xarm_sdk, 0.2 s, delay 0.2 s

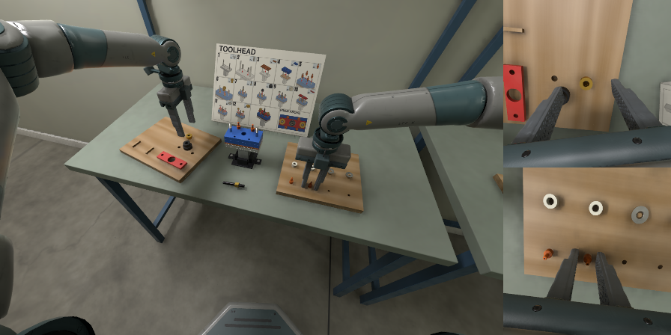R 516 -170 881, 0 0 -100, -24 -97 0, 28. L 740 268 924, 0 0 -100, 97 -23 0, 76. Base. Head 2 49. Camera 134 3 1399, 65 2 -76, 3 -100 0
right.set_servo_cartesian([516.3, -170.2, 881.0, 179.9, 0.2, -13.8])
right.set_gripper_position(185)
left.set_servo_cartesian([739.6, 267.9, 924.3, -179.7, 0.0, 76.5])
left.set_gripper_position(504)
base.move(0.0, 0.0, 0.0)
head.move(1.9, 49.0)

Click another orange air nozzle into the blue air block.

right.set_servo_cartesian([516.5, -170.3, 891.7, 179.9, 0.2, -13.8])
right.set_gripper_position(1)
left.set_servo_cartesian([739.5, 267.6, 924.4, -179.7, 0.0, 76.5])
